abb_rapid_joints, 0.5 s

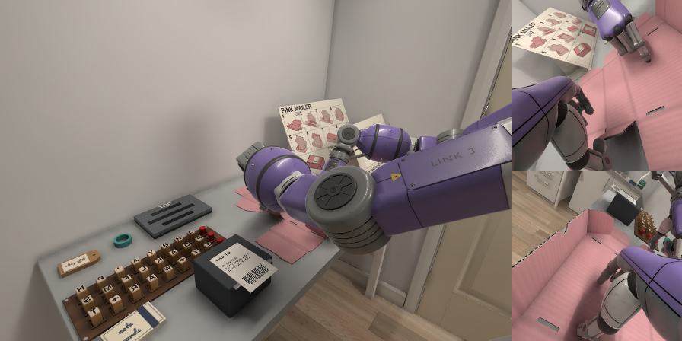R joints 60 22 -34 72 71 -82 -67, 505 -95 17, -4 0 -100, 2 100 0, 45, tips 16 6 125, 14 88 126, 6 44 73, -10 40 65. L joints 74 23 -52 60 83 -55 -64, 613 74 49, 20 -8 -98, -24 96 -12, 26, tips 16 -20 105, 16 -77 108, 6 -44 74, -10 -40 66. Torso joints 461. Base. Camera 177 614 449, 62 -68 -39, -73 -68 1
T_ROB_R: MoveAbsJ [59.8,22.0,-33.9,71.8,71.0,-82.2,-67.0], vmax, fine, tool0;
T_ROB_R: g_MoveTo 45.1;
T_ROB_R: Set_thumb [15.6,5.8,125.1];
T_ROB_R: Set_index [14.4,88.2,125.9];
T_ROB_R: Set_middle [6.3,43.7,72.6];
T_ROB_R: Set_ring [-9.9,40.3,64.6];
T_ROB_L: MoveAbsJ [73.8,23.2,-51.8,59.9,83.2,-55.1,-64.3], vmax, fine, tool0;
T_ROB_L: g_MoveTo 25.6;
T_ROB_L: Set_thumb [16.4,-19.6,105.4];
T_ROB_L: Set_index [16.0,-76.9,107.8];
T_ROB_L: Set_middle [6.3,-43.6,74.3];
T_ROB_L: Set_ring [-9.9,-40.2,65.9];
Set_torso [461.0];
Set_base [0.0,0.0,0.0];

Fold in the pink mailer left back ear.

T_ROB_R: MoveAbsJ [59.5,21.6,-34.3,69.9,70.8,-81.7,-68.4], vmax, fine, tool0;
T_ROB_R: g_MoveTo 52.4;
T_ROB_R: Set_thumb [14.6,1.4,124.4];
T_ROB_R: Set_index [15.0,93.3,125.6];
T_ROB_R: Set_middle [6.4,43.8,72.1];
T_ROB_R: Set_ring [-9.9,40.3,64.7];
T_ROB_L: MoveAbsJ [77.2,14.9,-53.9,52.2,83.6,-59.3,-71.8], vmax, fine, tool0;
T_ROB_L: g_MoveTo 26.1;
T_ROB_L: Set_thumb [19.7,-17.5,105.6];
T_ROB_L: Set_index [15.9,-77.6,108.2];
T_ROB_L: Set_middle [6.3,-43.3,74.8];
T_ROB_L: Set_ring [-9.9,-40.2,66.0];
Set_torso [459.6];
Set_base [0.0,-0.1,0.0];
